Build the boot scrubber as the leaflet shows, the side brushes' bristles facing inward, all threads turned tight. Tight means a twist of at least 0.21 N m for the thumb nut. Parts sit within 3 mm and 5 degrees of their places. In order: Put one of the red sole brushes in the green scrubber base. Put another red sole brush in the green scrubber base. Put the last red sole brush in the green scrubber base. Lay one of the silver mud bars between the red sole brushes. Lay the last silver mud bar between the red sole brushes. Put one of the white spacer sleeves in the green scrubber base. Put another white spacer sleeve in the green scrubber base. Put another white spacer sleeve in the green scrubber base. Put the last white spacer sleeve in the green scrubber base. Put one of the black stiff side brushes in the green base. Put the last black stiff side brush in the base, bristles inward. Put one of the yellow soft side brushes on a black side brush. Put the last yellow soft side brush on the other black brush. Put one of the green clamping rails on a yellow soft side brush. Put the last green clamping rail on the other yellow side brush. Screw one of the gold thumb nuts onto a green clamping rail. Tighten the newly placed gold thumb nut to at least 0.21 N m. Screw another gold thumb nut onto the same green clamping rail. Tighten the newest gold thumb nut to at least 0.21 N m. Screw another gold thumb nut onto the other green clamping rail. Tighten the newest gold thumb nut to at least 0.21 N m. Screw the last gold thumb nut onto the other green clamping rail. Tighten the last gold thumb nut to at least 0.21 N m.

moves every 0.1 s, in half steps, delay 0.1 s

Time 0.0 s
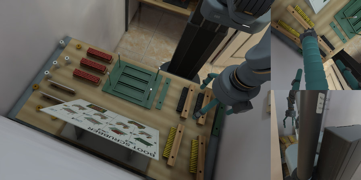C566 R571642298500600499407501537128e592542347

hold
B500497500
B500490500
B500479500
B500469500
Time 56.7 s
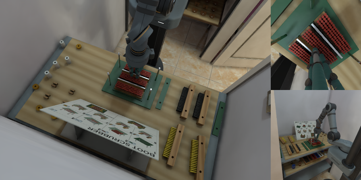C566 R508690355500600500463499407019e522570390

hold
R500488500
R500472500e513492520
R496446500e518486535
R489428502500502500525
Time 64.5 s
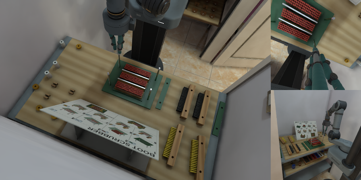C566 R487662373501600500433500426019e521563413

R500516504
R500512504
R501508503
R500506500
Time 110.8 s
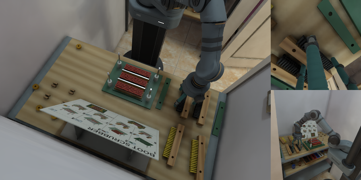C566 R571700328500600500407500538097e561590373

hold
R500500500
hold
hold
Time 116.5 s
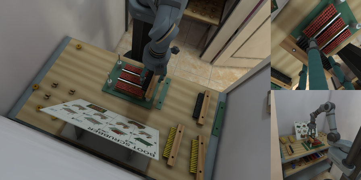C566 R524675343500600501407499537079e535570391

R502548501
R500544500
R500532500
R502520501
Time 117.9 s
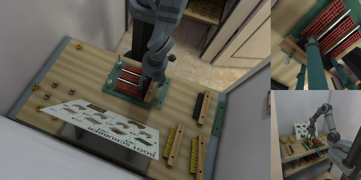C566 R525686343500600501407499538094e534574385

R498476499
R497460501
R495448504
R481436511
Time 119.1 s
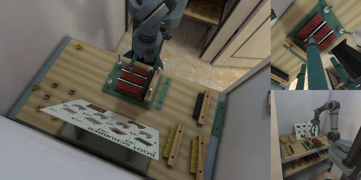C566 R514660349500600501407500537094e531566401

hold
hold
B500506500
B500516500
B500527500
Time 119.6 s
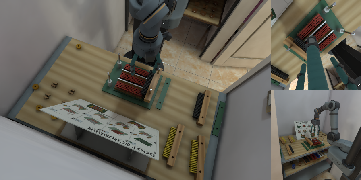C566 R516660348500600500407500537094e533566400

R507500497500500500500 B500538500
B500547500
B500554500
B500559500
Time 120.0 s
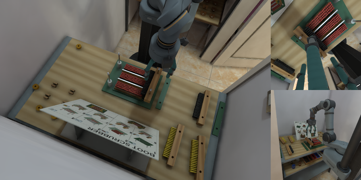C566 R535660341500600500407500537094e551566392

B500563500
B500565500
B500564500
B501562500
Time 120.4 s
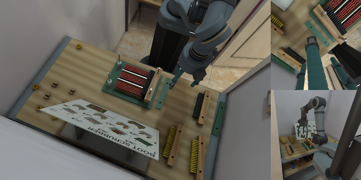C566 R562660330500600500407500537094e578566382

B501558500
B500551500
B500543500
B500534500
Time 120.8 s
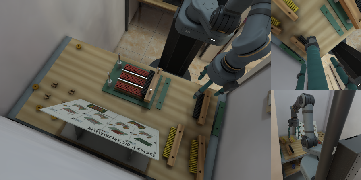C566 R586660321500600501407500537094e600566373

B500524500
B500513500
hold
hold
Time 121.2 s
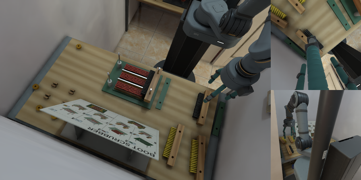C566 R590660319500600501407500537094e606566371

hold
hold
hold
hold
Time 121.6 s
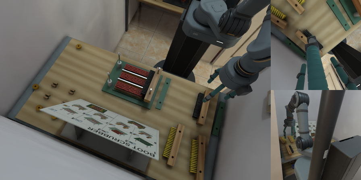C566 R590660319500600500407500537094e606566371

hold
R500510500500500500509
R500524500
R500546500
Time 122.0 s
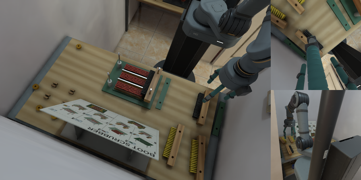C566 R590664319500600500407500537103e606566370

R500564500
R500580500
R499588502
R499582502
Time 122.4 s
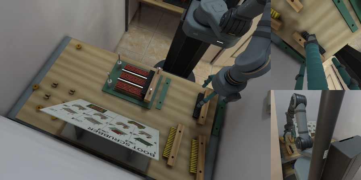C566 R589680319500600501407500538103e604570362

R500570500497500501500
R500550500
R500530500
R500512500
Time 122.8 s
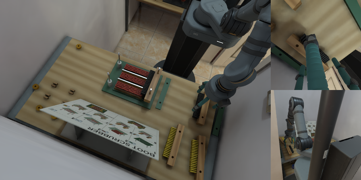C566 R589692319500600500407500538103e602574356

hold
hold
R500510500
R499520502
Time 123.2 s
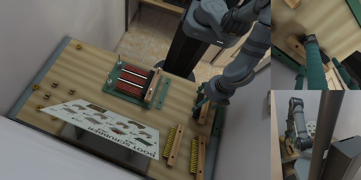C566 R589693319500600500407500538103e602574355

R501532503
R502538501498498499500
R502532501
R500520500500500500500
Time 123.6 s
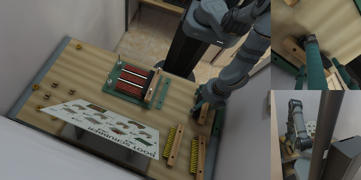C566 R589700319500600500407500537103e600578351

R503506499
R504496498
R504494498
hold
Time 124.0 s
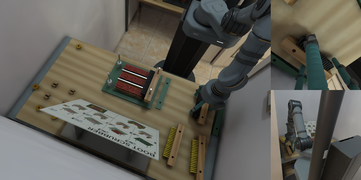C566 R590700319500600500407500537103e600578351

hold
R500500500500500500466
hold
hold
hold
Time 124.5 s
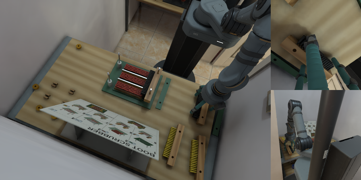C566 R590700319500600500407500537095e601578351

hold
hold
hold
hold
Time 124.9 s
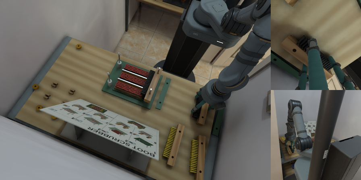C566 R590700319500600500407500537080e601578351

hold
hold
R500488500
R498470499
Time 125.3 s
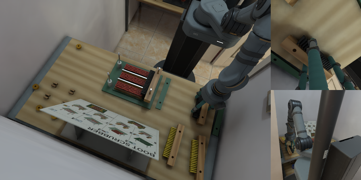C566 R590700319500600500407500537079e601577351

R497442501
R496418502500504500500
R491404503500508500500
R485398505501514498500
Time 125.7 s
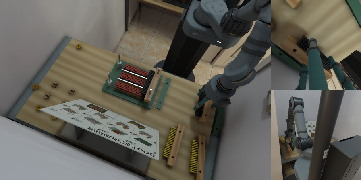C566 R589683319500600499408500540079e603570362

R476402508503522499500
R466414512502530501500
R461438516500536500500
R459460516500538500500
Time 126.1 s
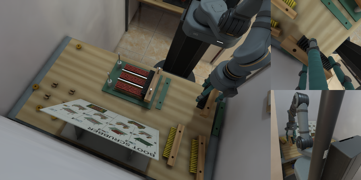C566 R584665321500600499416500555079e603566372

R458478514500536500500
R458490514502536501500
R459496516502538501500
R459498516500536500500
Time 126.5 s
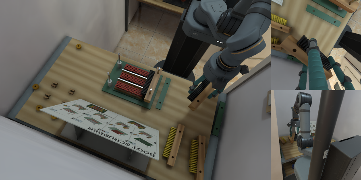C566 R573661325500600500438500579079e599565373

R461498516500536500500
R460498515500536500500
R460498515500536500500
R459496516500536500500
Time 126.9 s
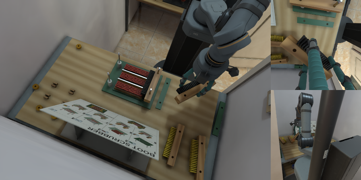C566 R566661328500600500459500591079e595565374

R459496516499536502500
R461498516499536502500
R461498516500536500500
R460498515502536501500
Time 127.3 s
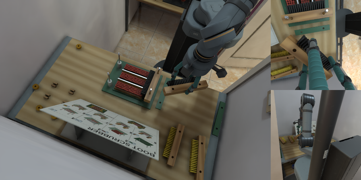C566 R557660332500600499486501599079e591566374

R460498515500536500500
R461498516500536500500
R460496517499536502500
R460496515499536502500
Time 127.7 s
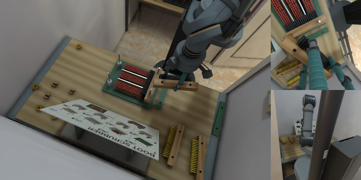C566 R547660335500600499518501598079e587566374

R460498515500536500500
R460498515500536500500
R460498515500536500500
R460498517501536503500
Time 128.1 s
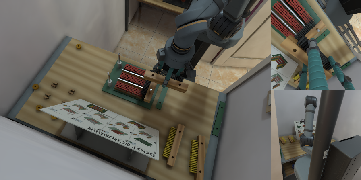C566 R539660338500600499542501591079e581567374

R459498516501536503500
R460496515500536500500
R460496515500536500500
R460498515499536502500
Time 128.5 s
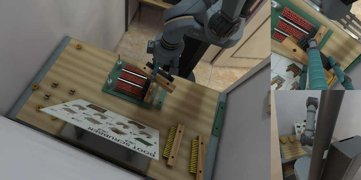C566 R530659342500600500566500575079e575569374

R461498516499536502500
R461496516500536500500
R460498515500536500500
R460498515500536500500
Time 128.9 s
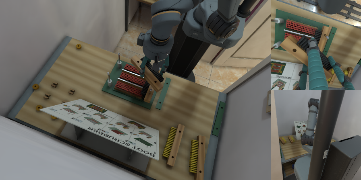C566 R521659345500600500584500554079e569570374

R459498516500536500500
R459498516499536502500
R460498515499536502500
R461496516500536500500
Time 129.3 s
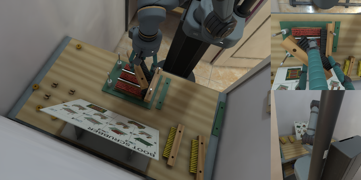C566 R512658348500600499596500528079e562572375

R461496516502536501500e473518497
R460498515500536500500
R461498516499536502500
R459498516499536502500
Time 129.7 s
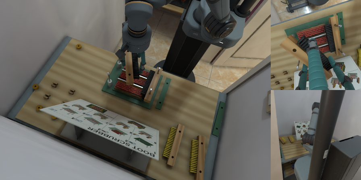C566 R502658352500600499600500497079e555576375

R459498516500536500500
R461500513500536500500
R464508512501532503500
R471516512502526501500
